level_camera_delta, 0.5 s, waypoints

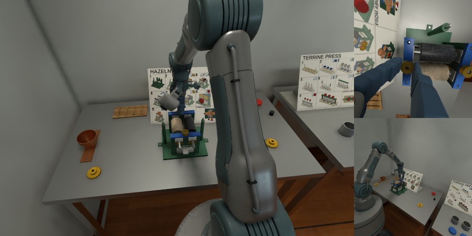R 7 555 660, 1 100 0, -11 0 -99, 27. Base. Camera 713, -1 67 74, 100 2 0

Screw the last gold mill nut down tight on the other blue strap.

R488500509500636501473 B500501500
